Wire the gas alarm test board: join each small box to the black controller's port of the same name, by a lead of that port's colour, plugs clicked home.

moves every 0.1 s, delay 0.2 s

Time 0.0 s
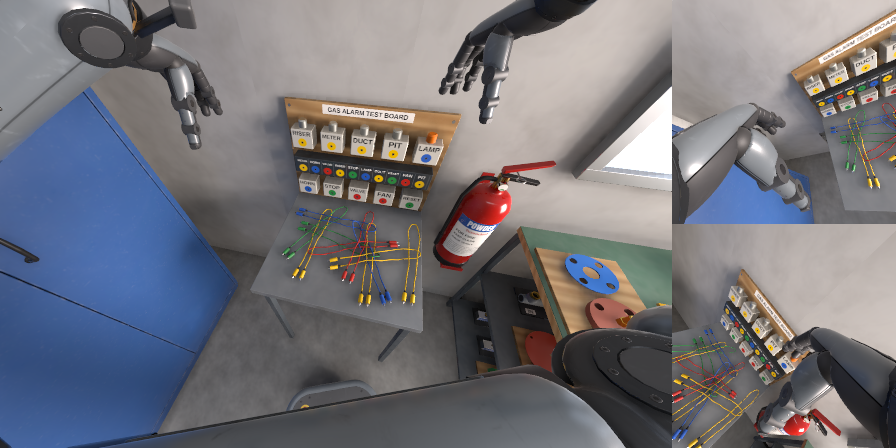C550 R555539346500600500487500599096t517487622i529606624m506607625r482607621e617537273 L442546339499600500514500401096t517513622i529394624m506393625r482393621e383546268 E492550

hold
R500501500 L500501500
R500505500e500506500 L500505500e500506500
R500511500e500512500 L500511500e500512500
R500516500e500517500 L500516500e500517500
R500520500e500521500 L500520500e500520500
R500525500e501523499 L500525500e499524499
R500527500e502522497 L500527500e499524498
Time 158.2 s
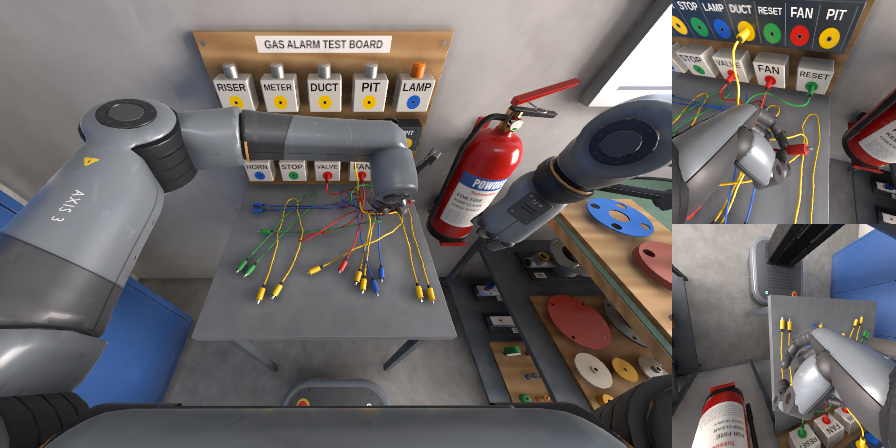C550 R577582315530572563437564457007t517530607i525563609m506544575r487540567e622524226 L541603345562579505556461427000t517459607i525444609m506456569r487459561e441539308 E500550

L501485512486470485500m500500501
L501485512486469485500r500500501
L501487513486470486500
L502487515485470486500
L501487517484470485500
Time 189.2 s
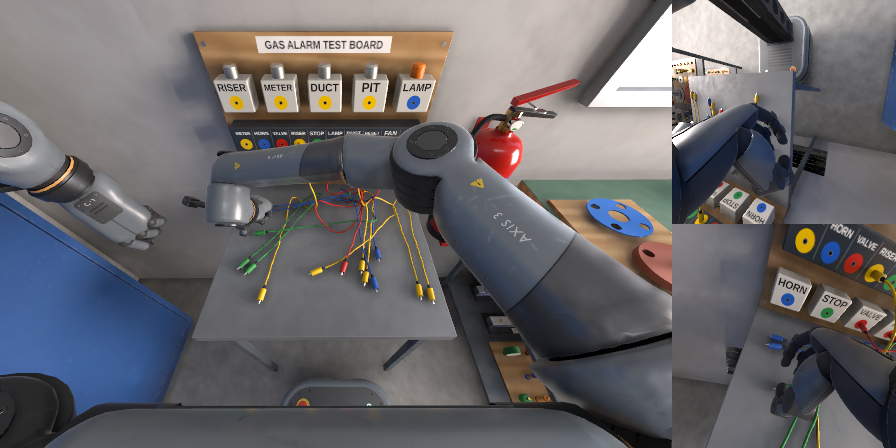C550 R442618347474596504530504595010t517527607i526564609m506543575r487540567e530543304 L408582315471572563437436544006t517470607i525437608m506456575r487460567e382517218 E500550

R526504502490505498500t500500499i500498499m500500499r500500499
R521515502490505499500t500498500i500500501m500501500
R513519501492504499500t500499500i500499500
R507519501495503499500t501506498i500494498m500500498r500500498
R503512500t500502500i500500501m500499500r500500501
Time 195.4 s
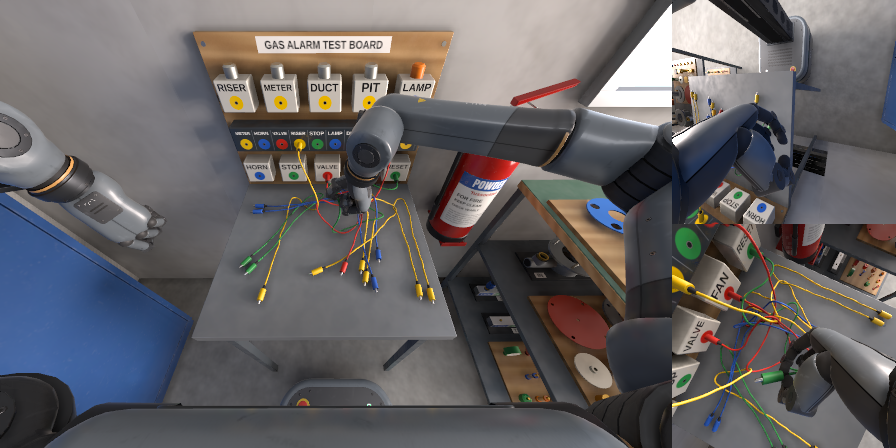C550 R503593346429561535563577494000t515538606i524551608m506545563r486543557e598539293 L408582315471572563437436544006t517470607i525437608m506456575r487460567e382517218 E500550

R534490522490527513500t504511495i499489493
R528492531492520510500t504510496i499490494
R519495539496511506500t504512495i499489493
R510498541498505503500t505513494i499487492
R504499538t505514493i499486491
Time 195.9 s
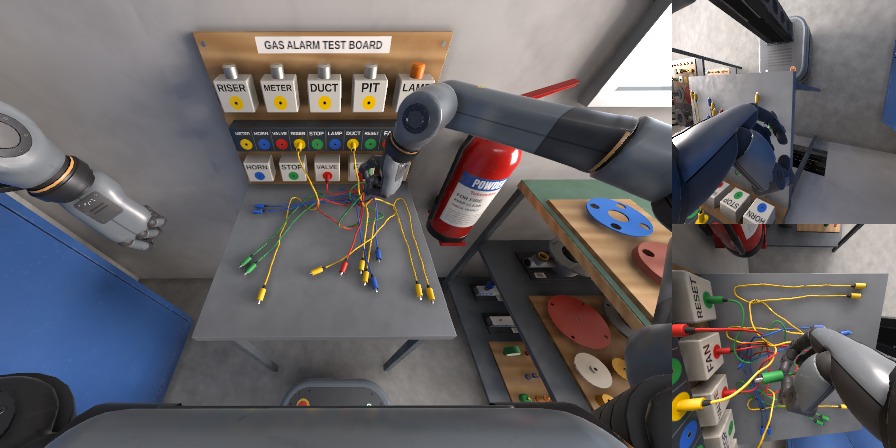C550 R519588361436554555536584460000t514538607i524551609m506545563r486543557e604541288 L408582315471572563437436544006t517470607i525437608m506456575r487460567e382517218 E500550

R501499532t505514493
R500500525
R500500515
R500500505
Rt504510496i499491494
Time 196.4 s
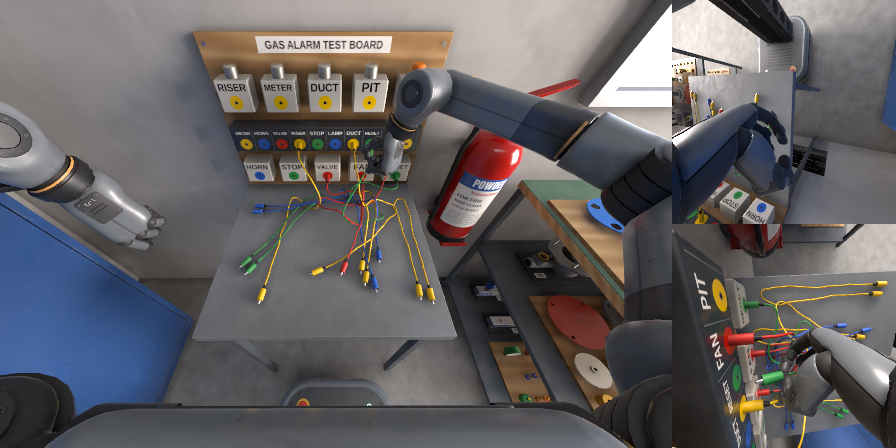C550 R521588376436554555535584459000t514538607i524551609m506545563r486543557e597543294 L408582315471572563437436544006t517470607i525437608m506456575r487460567e382517218 E500550

Rt504506498i499494496
hold
hold
R500500502500504502500
R500499504501508504500
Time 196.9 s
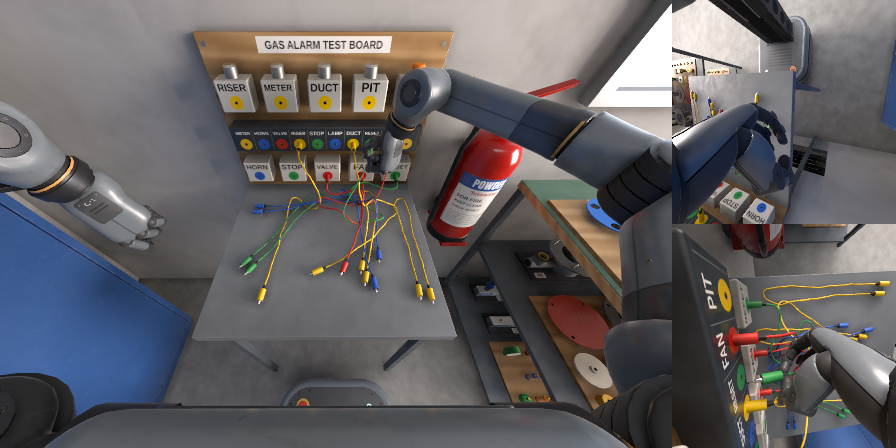C550 R521588376436553555535584459000t514537607i524552609m506545563r486543557e597543294 L408582315471572563437436544006t517470607i525437608m506456575r487460567e382517218 E500550

R500499504501510505500
R500500504500510505500
R500500504500510505500
R500499505500510504500
R500499505500506503500
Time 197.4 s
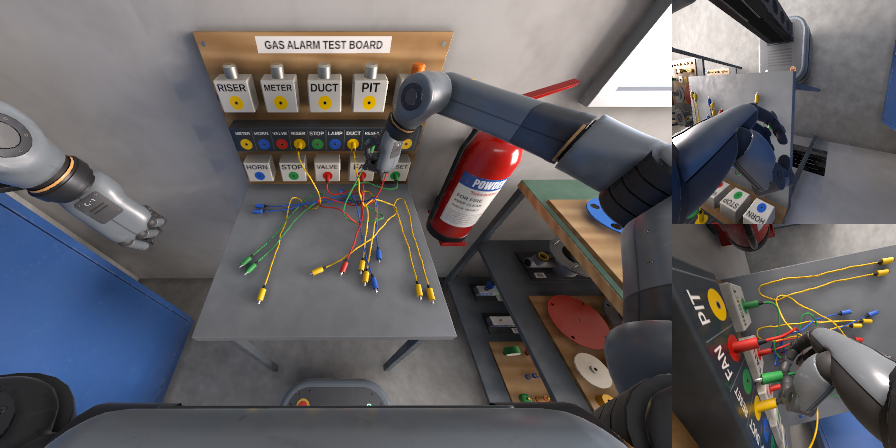C550 R521587379442548566520587455000t514537607i524552609m506545563r486543557e598544294 L408582315471572563437436544006t517470607i525437608m506456575r487460567e382517218 E500550

R500500506
R501500505
R501499503500499499500
R503498502500497498500
R504497501500495497500
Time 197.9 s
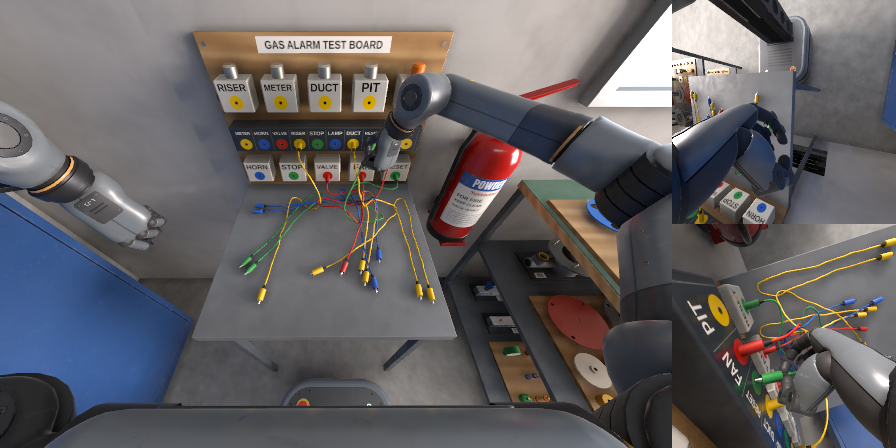C550 R521587382445546569516587454000t514537607i524552609m506545563r486543557e597545294 L408582315471572563437436544006t517470607i525437608m506456575r487460567e382517218 E500550

R505497500500493496500
R505497500500491495500
R504497501499490495500
R502497501499491496500
R500498501500495498500
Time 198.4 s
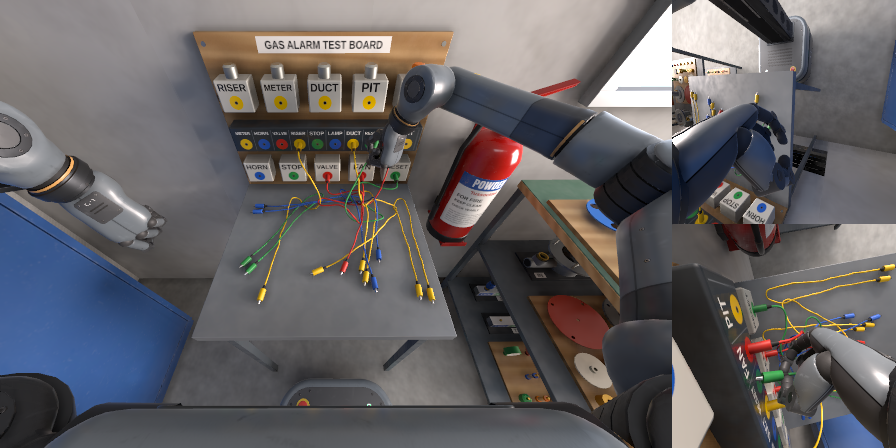C550 R524586382439551560529585456000t515537607i524552609m506545563r486543557e596544295 L408582315471572563437436544006t517470607i525437608m506456575r487460567e382517218 E500550

R500499500500498499500
hold
hold
R500500497
R500500494e504497497
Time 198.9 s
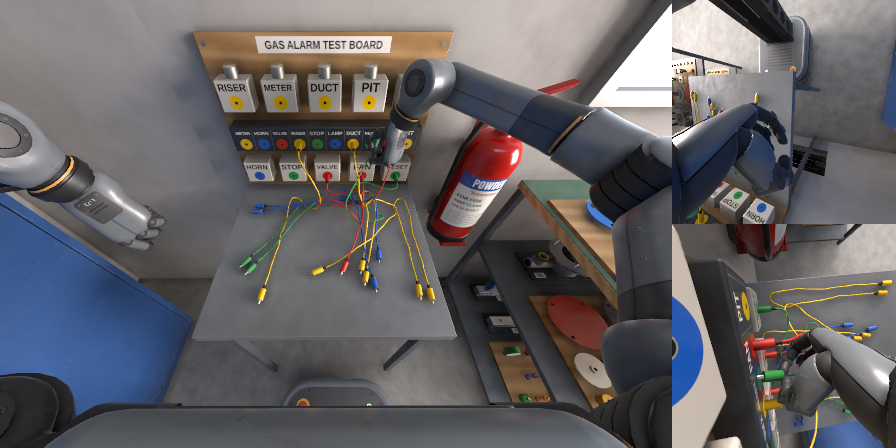C550 R524585382437553557533585458000t515537607i524552609m506545563r486543557e595543296 L408582315471572563437436544006t517470607i525437608m506456575r487460567e382517218 E500550

R501500493e505496496
R500500493
R500500495
hold
hold
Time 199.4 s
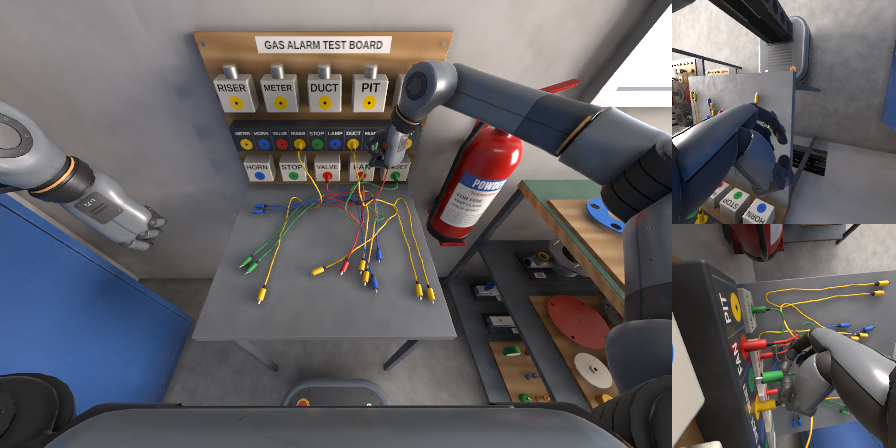C550 R524585379437553557533585458000t515537607i524552609m506545563r486543557e597542294 L408582315471572563437436544006t517470607i525437608m506456575r487460567e382517218 E500550

hold
R496504501497501502500
R491507501495502504500
R490508502494503505500
R490507502494503505500
R495504504496502502500
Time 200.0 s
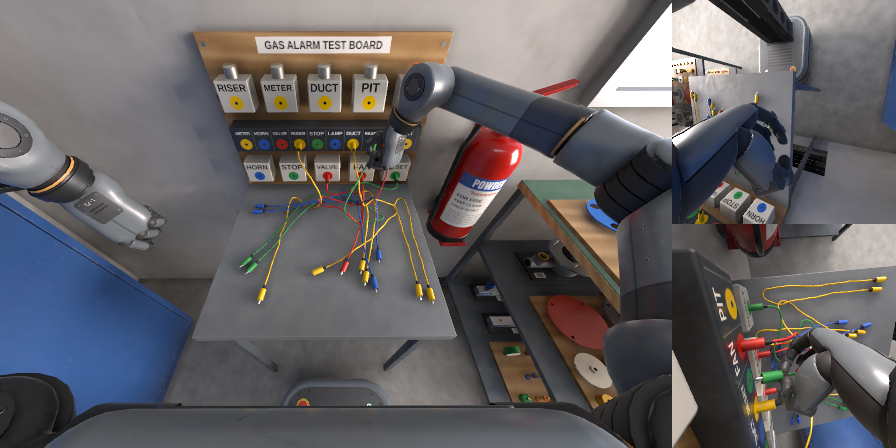C550 R521588379436553556528584453000t515537607i524552609m506545563r486543557e595544296 L408582315471572563437436544006t517470607i525437608m506456575r487460567e382517218 E500550

R499501505
R501499505
R501499503501500500500
R503498502502499499500
R505498501503499498500
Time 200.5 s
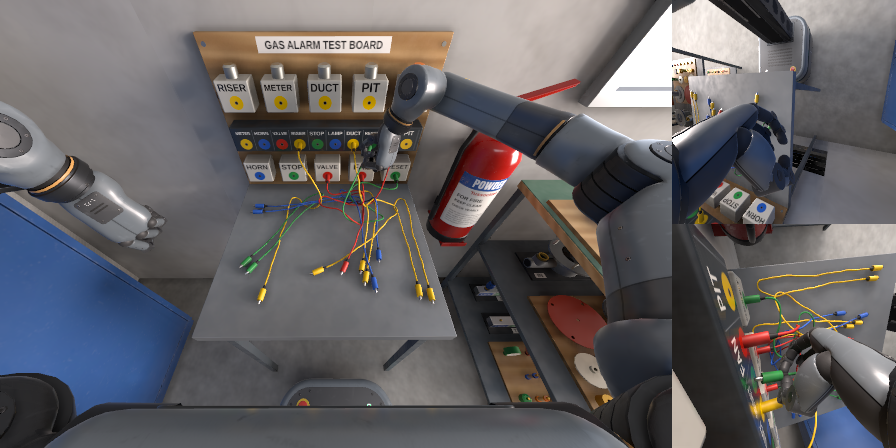C550 R519589381436554555525582448000t515537607i524552609m506545563r486543557e592545298 L408582315471572563437436544006t517470607i525437608m506456575r487460567e382517218 E500550

R506497501504498497500t504509496i499491495
R507495501505498497500t504510495i499490494
R507494501505498497500t504512495i499488493
R506494501505498497500t505513494i499487492
Rt505514493i499486490
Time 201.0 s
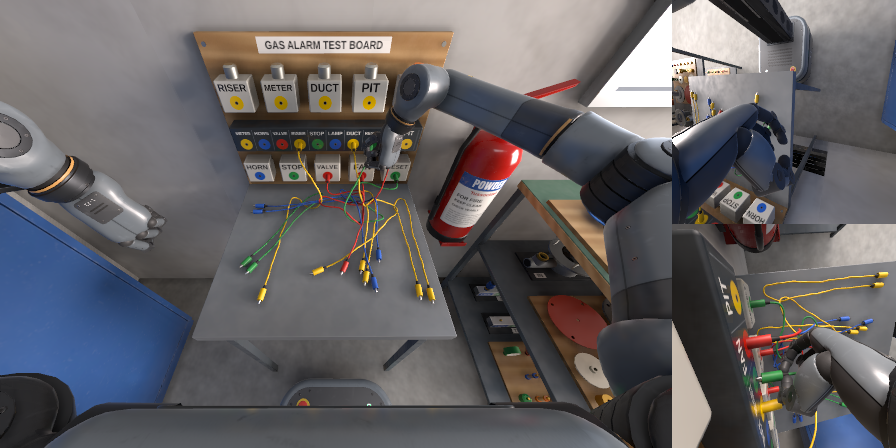C550 R522588381437553557530584455000t514538607i524552609m506545563r486543557e595544296 L408582315471572563437436544006t517470607i525437608m506456575r487460567e382517218 E500550

Rt505514492i499485489
hold
hold
R500496504
R501494505
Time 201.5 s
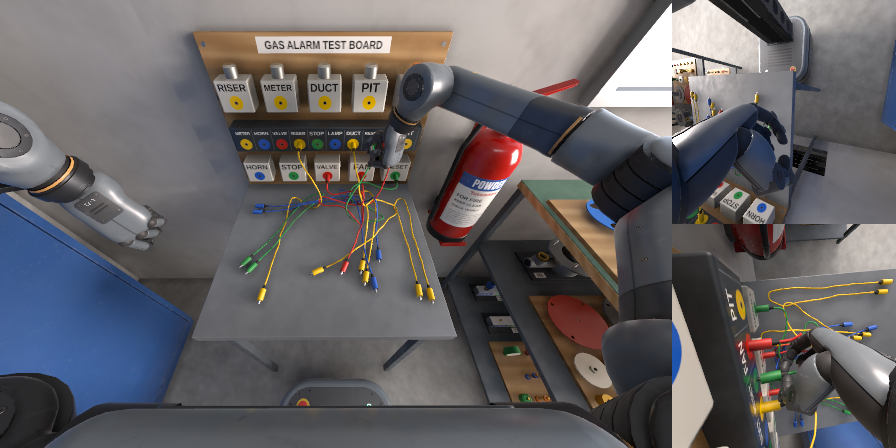C550 R523587381437553557532584457000t515540606i524552609m506545563r486543557e595543295 L408582315471572563437436544006t517470607i525437608m506456575r487460567e382517218 E500550

R501494507
R500496509
R501497511t504510495i499487492
R501497513
hold
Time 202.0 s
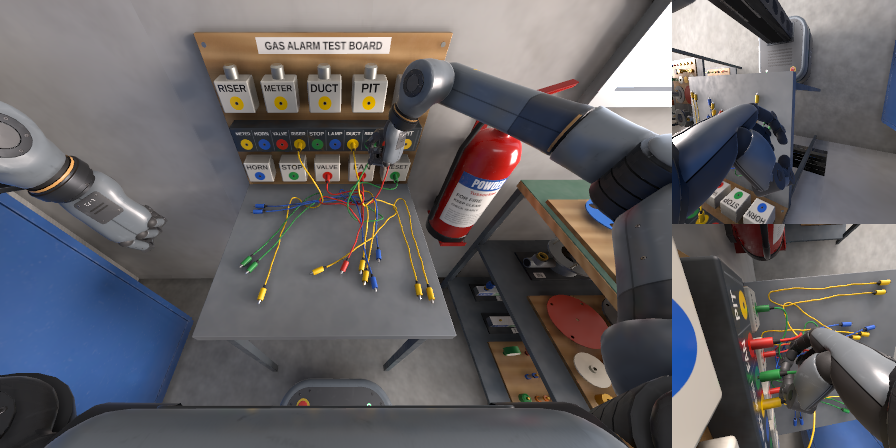C550 R523585382437553557532584457000t515543605i524550607m506545563r486543557e594543297 L408582315471572563437436544006t517470607i525437608m506456575r487460567e382517219 E500550

R500499513
R498502507t505510495i499487491
R499501503
R501501499
R502501497i499487491
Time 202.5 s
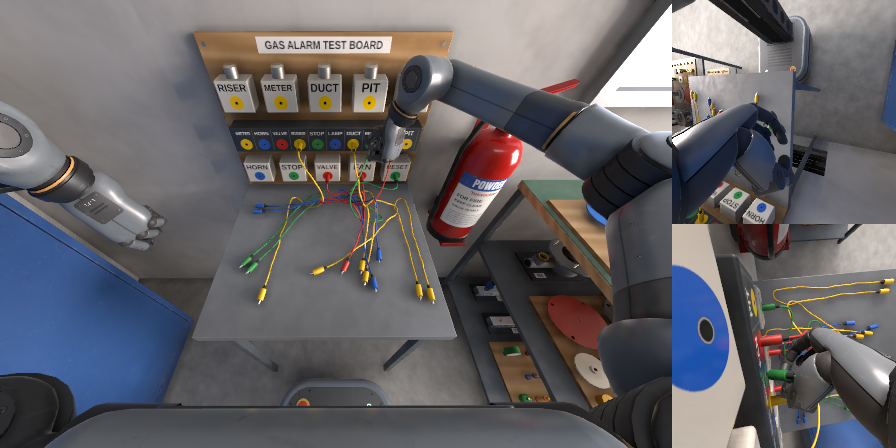C550 R523585384437553557532585458000t514545604i524548607m506545561r486543557e593543297 L408582315471572563437436544006t517470607i525437608m506456575r487460567e382517218 E500550

R501501496t506510495
R501500496i499487490
Rt506511495
Rt505509496i499489492
Rt505505499i500493495r500500499
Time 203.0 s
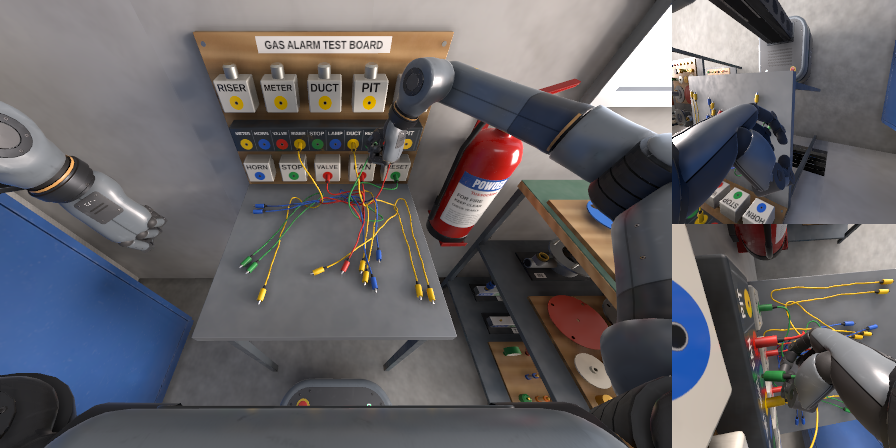C550 R523585382437552558532585458000t514545605i524546608m506545562r486543557e595543296 L408582315471572563437436544006t517470607i525437608m506456575r487460567e382517218 E500550

Rt505503499i500494496
R500500500
Rt504500499i500499497m500499503r500499502
R499500499t503492502i501509500m500500507r500499505
Rt502487501i501515500m500500509r500497508
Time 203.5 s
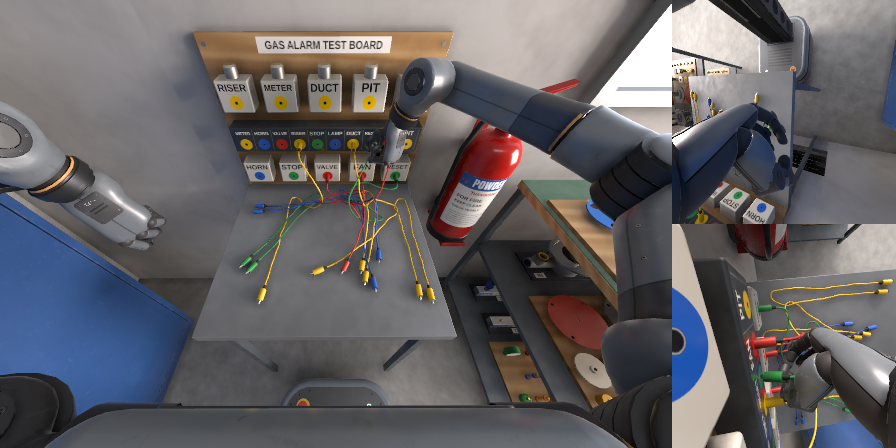C550 R523585382437552557532585458000t514544606i524547608m506545562r486543556e595543296 L408582315471572563437436544006t517470607i525437608m506456575r487460567e382517218 E500550

Rt502487502i501514501m500501509r500499506
Rt503489501m500501508r500499506
Rm500500508
Rt501498500m500499506
hold
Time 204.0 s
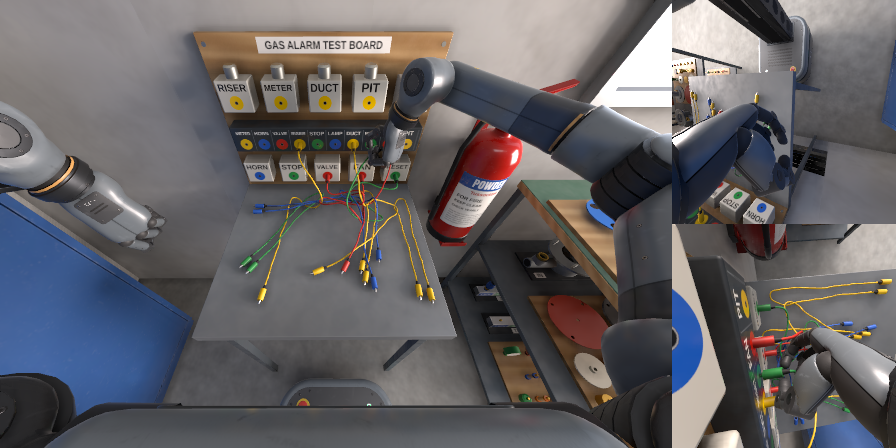C550 R523585382437552558532585458008t517529608i525563609m506545574r487541565e595543296 L408582315471572563437436544006t517470607i525437608m506456575r487460567e382517218 E500550

Rt499501500
Rm500499500
Rm500499498
R501500500501499499500t501503499i500497499m500499497
R502500499502498498500t500501500i500499500m500500497
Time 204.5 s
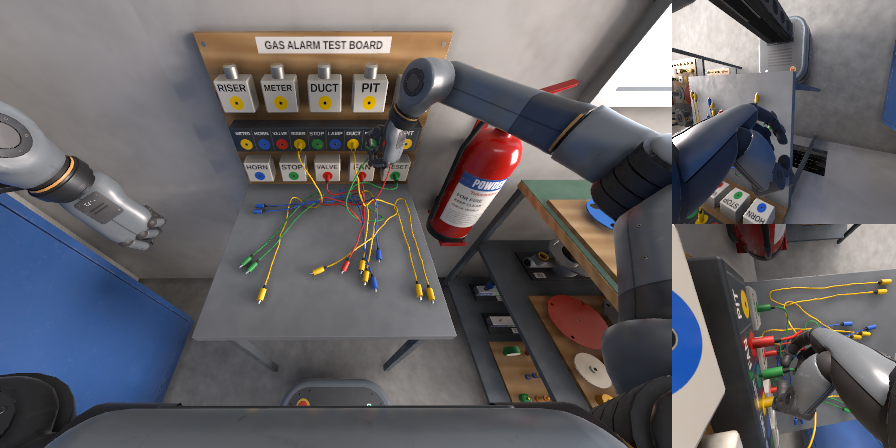C550 R523585382437553558532585458008t517529608i525563609m506544578r487541566e595543296 L408582315471572563437436544006t517470607i525437608m506456575r487460567e382517218 E500550

R503500498502498498500t501503499i500497499m500500497
R503500498502498498500t499500500i500501500m500500499
R503500498502497498500
R502499498502498498500t500499500i500502501
R501499499502499498500
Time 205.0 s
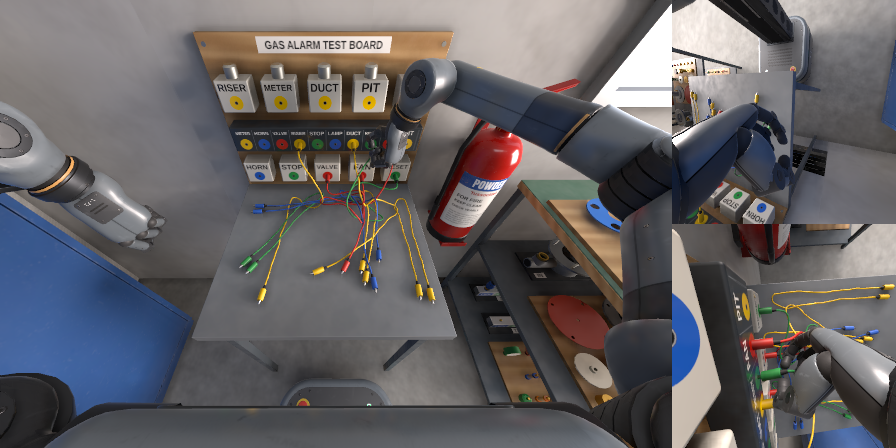C550 R524585381437553557536585462005t517531607i525562608m506544575r487541566e596542294 L408582315471572563437436544006t517470607i525437608m506456575r487460567e382517218 E500550

hold
hold
Rt500503500i500497500
Rt500505500i500495500
Ri500495500
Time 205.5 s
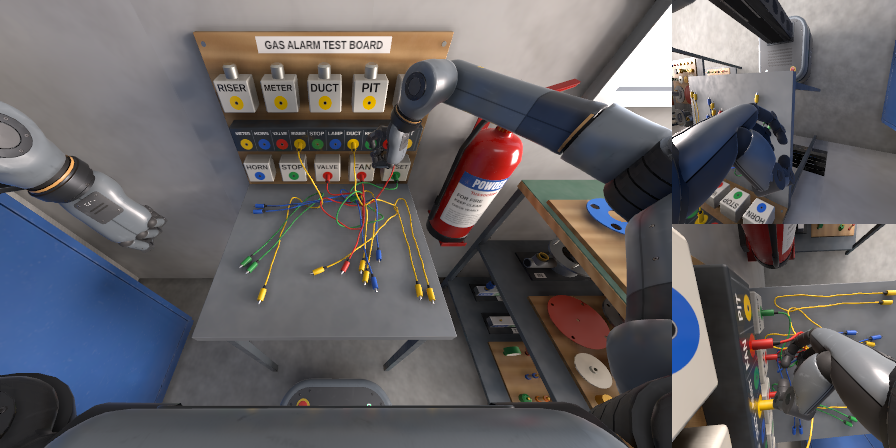C550 R525585380437553557539585464006t518530607i525563609m506544575r487541566e597541294 L408582315471572563437436544006t517470607i525437608m506456575r487460567e382517218 E500550

Ri500495500
Rt500502501i500495500
Ri500495500
Rt500503500i500495499
Rt500504499i500495499
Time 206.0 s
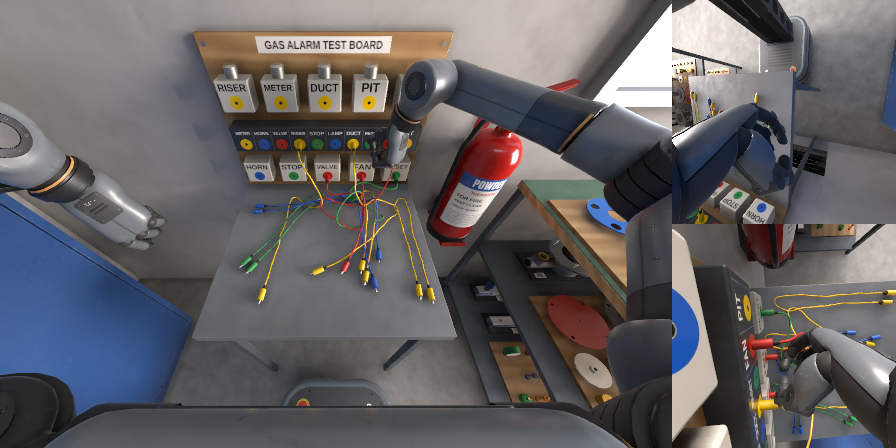C550 R524585380437553557539585464000t518535608i525555609m506544575r487541566e597541294 L408582315471572563437436544006t517470607i525437608m506456575r487460567e382517218 E500550

Rt500505499i500495499
Rt500504500i500496499
Rt500504500i500496499
Rt500504500
Rt500505500
Rt501506499
Rt501507499
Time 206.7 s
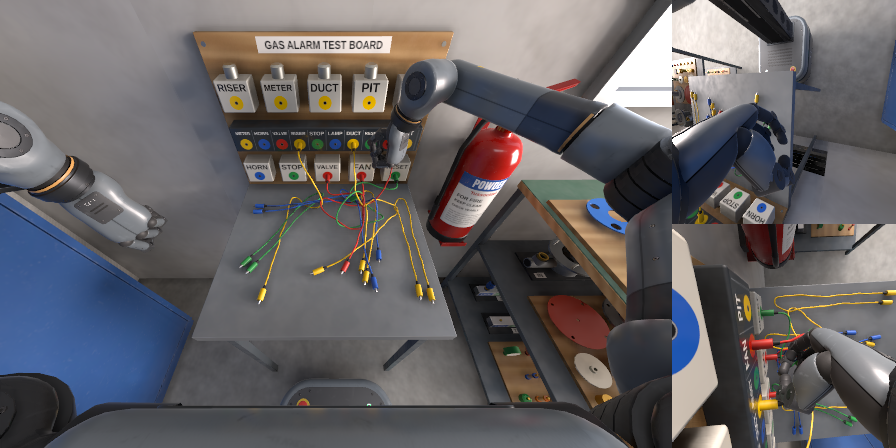C550 R524585380437553557539585464000t517540609i524550610m506544575r487541566e597541294 L408582315471572563437436544006t517470607i525437608m506456575r487460567e382517218 E500550

Rt501506496i499495496m500500499
Rt502510493i499490493m500500497r500500497
Rt503515490i499486489
Rt504516490i499484488m500500497r500500497
Ri499485489m500500497r500500497
Rm500500497r500500497
Rm500500497
